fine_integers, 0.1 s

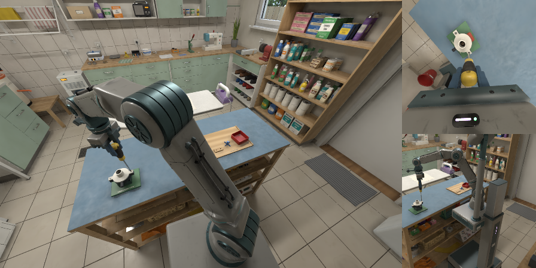R 463 362 254, -2 -1 -100, 92 -40 -1, 31. Base. Head -18 44. Camera 1 125 707, 68 -22 -70, -30 -95 0
46262,36176,25440,-26294,-17158,276,3106,0,0,0,-3078,7697

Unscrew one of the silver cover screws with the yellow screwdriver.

46252,36106,25047,-26302,-17140,258,2144,8,2,-4,-3073,7696
